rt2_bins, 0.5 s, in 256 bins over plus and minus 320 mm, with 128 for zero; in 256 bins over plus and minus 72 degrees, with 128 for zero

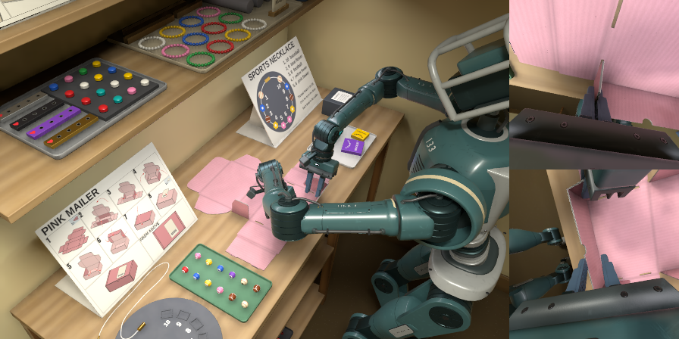R 420 15 98, -1 26 -97, 100 1 -1, 26. L 432 154 50, -34 0 -94, 2 -100 0, 2. Base. Camera 30 980 1098, 40 -63 -66, -84 -54 0

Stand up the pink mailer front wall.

0 127 140 123 128 128 128 204 133 128 126 127 159 128 255 128 128 128
